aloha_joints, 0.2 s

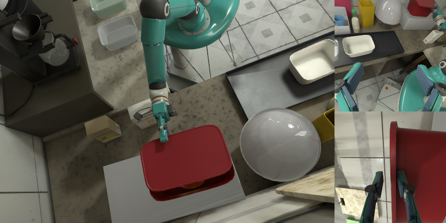R joints 81 17 115 151 74 102, 251 -774 300, 58 -79 18, 12 -13 -98, 28. L joints -8 -1 101 37 67 115, 415 75 438, 18 -82 -55, -90 -36 25, 96. Torso joints 589. Camera 456 -855 1068, -29 21 -93, 88 44 -18
[-0.143, -0.018, 1.760, 0.639, 1.171, 2.001, 1.00, 1.419, 0.301, 2.004, 2.629, 1.295, 1.776, 0.29, 0.589]

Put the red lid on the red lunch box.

[-0.142, -0.019, 1.760, 0.640, 1.172, 2.000, 1.00, 1.456, 0.263, 2.093, 2.604, 1.353, 1.774, 0.29, 0.589]
